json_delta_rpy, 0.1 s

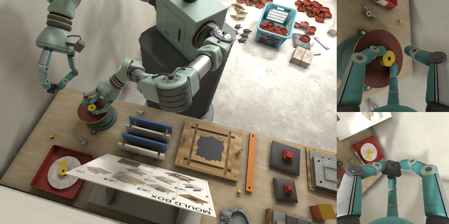R 639 146 383, 61 50 -62, 79 -33 51, 30, tips 0 -22 145, 21 11 145, -21 11 145. L 570 69 101, 79 -16 -60, 58 -13 80, 39, tips 0 34 146, 22 -11 149, -22 -10 149. Base. Camera 595 621 856, -31 -39 -86, -81 58 3

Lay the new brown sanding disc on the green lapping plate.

{"right": {"grip": 0.11}, "left": {"position": {"x": -0.5, "y": 0.7, "z": 0.2}, "grip": 0.17}}
